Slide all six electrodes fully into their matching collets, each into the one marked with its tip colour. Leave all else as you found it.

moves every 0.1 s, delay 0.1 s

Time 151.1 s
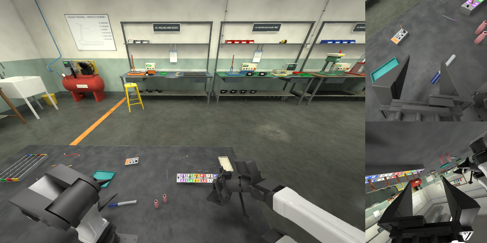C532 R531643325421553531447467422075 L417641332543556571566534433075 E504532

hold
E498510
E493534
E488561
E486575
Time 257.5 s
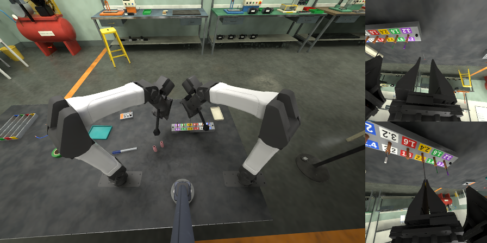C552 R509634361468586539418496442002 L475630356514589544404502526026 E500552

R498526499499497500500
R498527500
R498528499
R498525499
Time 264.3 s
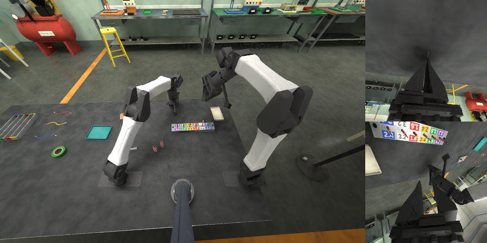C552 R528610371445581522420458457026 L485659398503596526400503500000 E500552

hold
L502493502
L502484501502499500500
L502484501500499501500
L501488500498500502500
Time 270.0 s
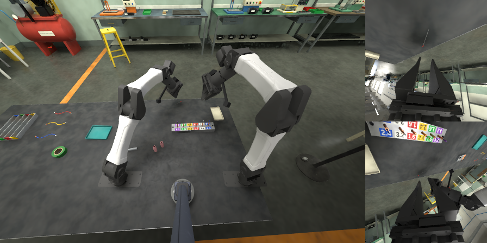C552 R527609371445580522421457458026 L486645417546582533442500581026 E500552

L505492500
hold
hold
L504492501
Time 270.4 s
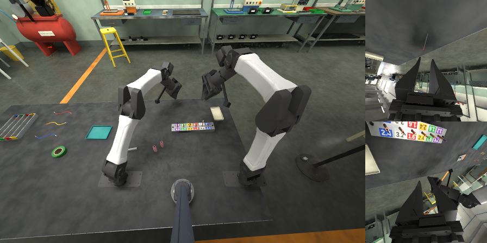C552 R527609371445580522421457458026 L486645417549581532444501583026 E500552

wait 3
L508497500503503498490
L512504498502503498500
L513525495500503499500
L513543493497503499500
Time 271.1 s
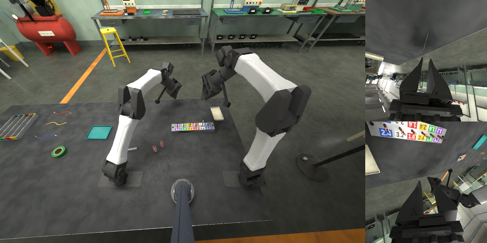C552 R527609371445580522421457458026 L487646416549581531445501583016 E500552

L511546494497502499500
L509541497
L507533501
L506527502
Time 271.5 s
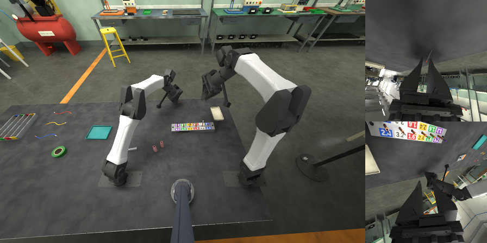C552 R527609371445580522421457458026 L488657414549583528446503584016 E500552

hold
L506519501
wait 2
L506519501499501499497
hold
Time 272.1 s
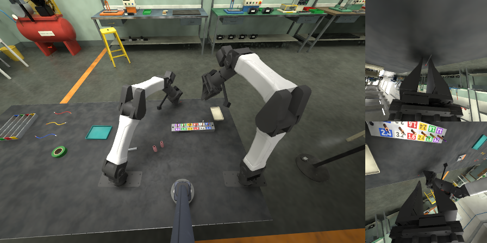C552 R527609371445580522421457458026 L489658414549582529446503584013 E500552

L506519500499501499497
hold
L505519498498501499497
hold
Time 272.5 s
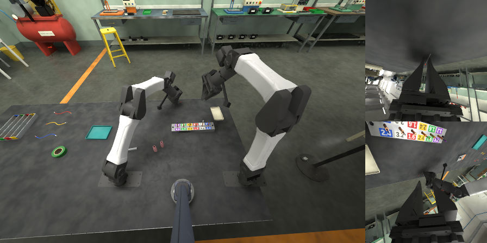C552 R527609371445580522421457458026 L489658415549582530446502584004 E500552

L504519496497501500497
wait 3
L506495497500501499500
L507475499502501498500
L501472499503501498500
L494474498504501498500
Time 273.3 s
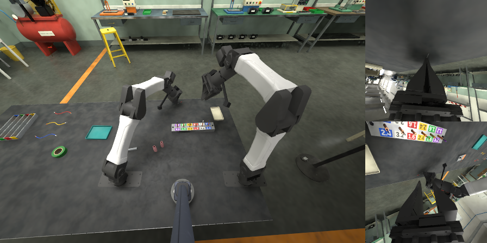C552 R527609371445580522421457458026 L489658415550581530446502584000 E500552

L489477493
L484480486
L483484482
L481487482
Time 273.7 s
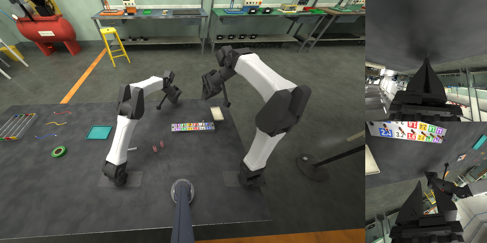C552 R527609371445580522421457458026 L486656411549582530446502584000 E500552

L480487482505502497500
L480487481
L480485480506503497500
L479484478
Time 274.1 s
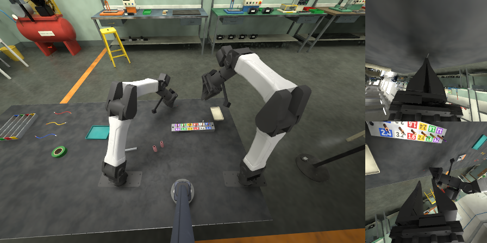C552 R527609371445580522421457458026 L479656403549582528446503584000 E500552

L479485476506503497500
L479487475505503498500
L478489474505503498500
L478491475
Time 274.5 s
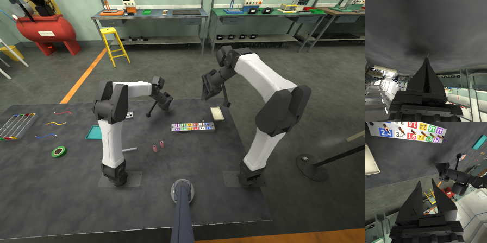C552 R527609371445580522421457458026 L472655394549582528447503585000 E500552

L482492479505503498500
L486494485504503498500
L493504492502503498500
L497515496500502499500
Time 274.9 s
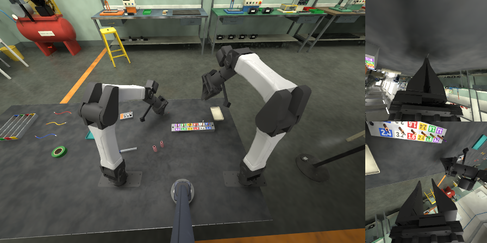C552 R527609371445580522421457458026 L466656386549582528448502585000 E500552

L499519498
L499519499
hold
L499513500499501499526
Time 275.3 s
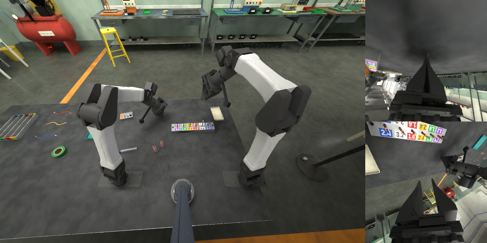C552 R527609371445580522421457458026 L465658386550582528449502586000 E500552

L499512500
hold
hold
hold
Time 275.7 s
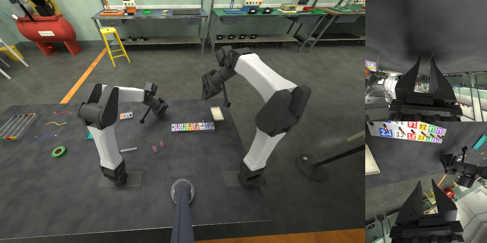C552 R527609371445580522421457458026 L466658386551581528449502586026 E500552

hold
hold
hold
L498490501501500501500
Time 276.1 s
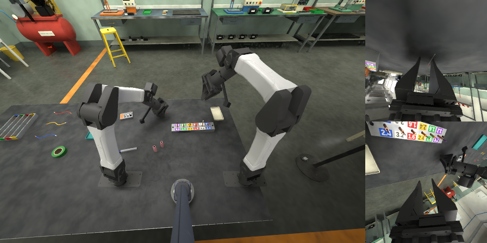C552 R527609371445580522421457458026 L466658386551581528449502586027 E500552

L499472504502500502500
L501472504498499505500
L502475506494499508500
L502481507492498510500
L501493502489498512500
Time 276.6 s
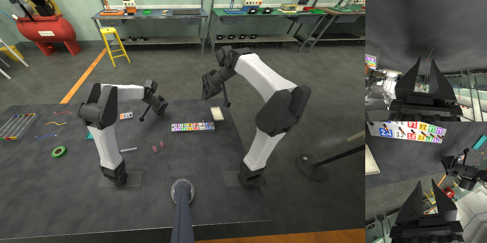C552 R527609371445580522421457457026 L467651389549582529449500586027 E500552

L497506494484497515500
L493511488482497516500
L491508488483497517500
L491503489485497517500
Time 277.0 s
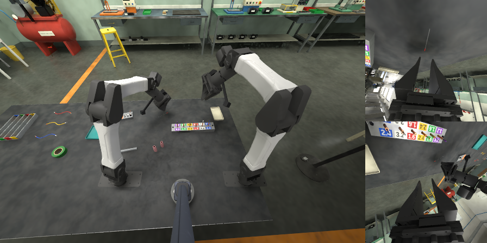C552 R527609371445580522421457458026 L468649392540589522448502585027 E500552

L491500490486498517500
L491500489487498517500
L491500488486499517500
L489501485486499518500
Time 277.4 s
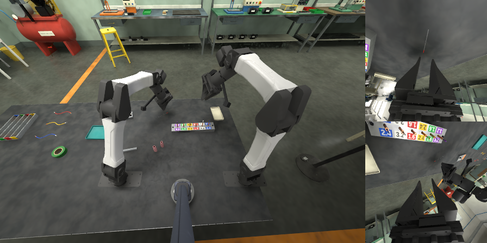C552 R527609371445580522421457458026 L467647392528595515447502585027 E500552

L489501484486499518500
L488502483487500518500
L489505482488500517500
L489507484490500515500
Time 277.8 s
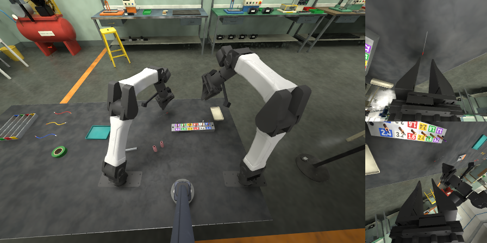C552 R527609371445580522421457458026 L466646391516599507446502584027 E500552

L491507488493500511500
L494505493497499507500
hold
hold
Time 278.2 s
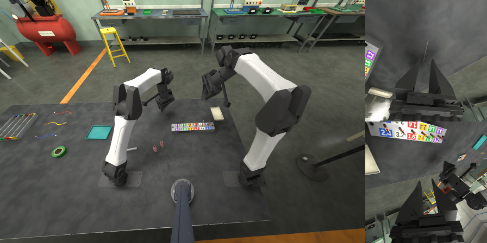C552 R527609371445580522421457458026 L464647388507600502446502584027 E500552

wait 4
L500503499500500501500
hold
hold
L501515499499500502494
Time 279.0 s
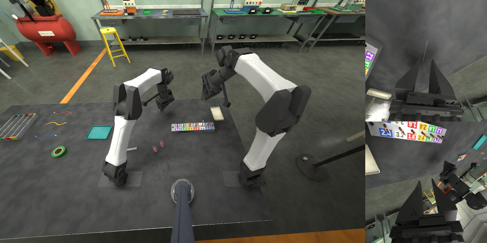C552 R527609371445580522421457457026 L464647388506600502446502584027 E500552

L502528499498500502500
L503538498497499502500
L503545497
L504545498498499502500
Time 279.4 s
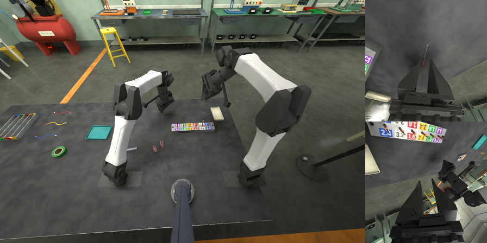C552 R527609371445580522421457457026 L464653387505600500446503584021 E500552

L503542499
L503533502
L503525503
hold
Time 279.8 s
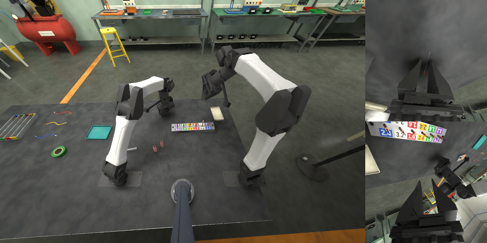C552 R527609371445580522421457458026 L464660386504600499446503584020 E500552

L502519503
hold
L502519503500500500500
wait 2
L502519503500500500497
hold
